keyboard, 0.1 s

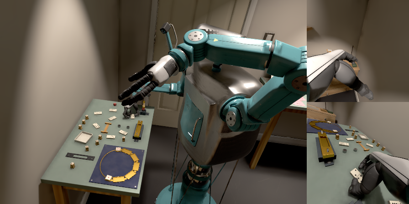R -58 864 1180, 19 93 -32, -86 0 -51, 21, tips 17 21 106, 17 72 107, 6 43 74. L -39 280 517, -81 59 5, 8 3 100, 96, tips 15 12 123, 21 -106 124, 4 -106 125. Base. Camera 863, 5 52 85, 100 -9 0

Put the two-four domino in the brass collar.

R> x4 index 0 -2 1
